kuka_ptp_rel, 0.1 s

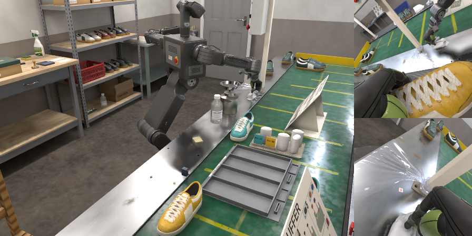R joints 75 18 -103 65 62 -34 36, 614 -41 44, 0 2 -100, 88 47 1, 0, tips 9 56 119, 19 38 120, 3 62 131, -12 47 122, -28 49 109. L joints 95 98 -78 138 95 -66 12, 332 300 309, 1 0 -100, -87 50 0, 74, tips 14 0 124, 21 -89 125, 4 -89 126, -12 -89 122, -27 -89 109. Torso joints 429. Base. Camera -927 -1618 837, 43 79 -43, 87 -48 -1

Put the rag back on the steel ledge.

R: SET_thumb({thumb_x 0.0, thumb_y -0.9, thumb_z 0.4})
R: SET_middle({middle_x -0.6, middle_y 1.2, middle_z 0.6})
L: PTP_REL {A1 0.87, A2 -1.05, A3 1.64, A4 0.61, A5 -0.67, A6 -2.22, A7 4.52}
L: GRIP(58.9)
